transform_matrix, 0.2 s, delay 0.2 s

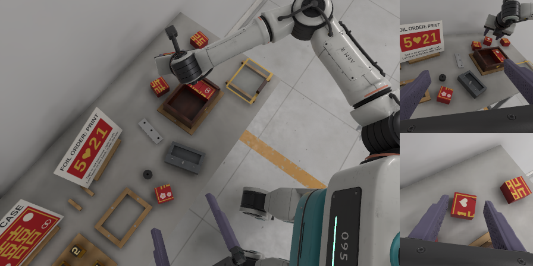R 579 -465 69, 29 -57 -77, -88 -48 2, 62. L 428 17 260, 47 -75 -47, -65 -65 38, 128. Camera 445 26 859, -1 -31 -95, -97 -23 9
right matrix: 0.381 -0.879 0.287 0.579 -0.671 -0.476 -0.569 -0.465 0.637 0.024 -0.771 0.069; gripper: 0.062
left matrix: 0.589 -0.654 0.475 0.428 -0.124 -0.654 -0.747 0.017 0.799 0.381 -0.466 0.260; gripper: 0.128

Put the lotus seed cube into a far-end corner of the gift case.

right matrix: 0.345 -0.892 0.292 0.582 -0.681 -0.452 -0.576 -0.467 0.645 0.000 -0.764 0.063
left matrix: 0.588 -0.654 0.475 0.427 -0.124 -0.653 -0.747 0.017 0.799 0.381 -0.465 0.260
